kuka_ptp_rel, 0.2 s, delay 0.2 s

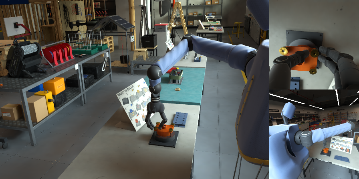R joints 99 48 -113 120 -74 -3 159, 634 -254 104, 0 0 -100, 100 4 0, 27, tips 0 -26 177, 15 24 178, -15 24 179. Torso joints 773. Base. Camera 282 1134 871, 31 -89 -33, -95 -31 -5

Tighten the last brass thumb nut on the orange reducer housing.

PTP_REL {A1 0.79, A2 0.02, A3 -0.67, A4 0.11, A5 0.43, A6 0.43, A7 -20.14}
GRIP(27.5)
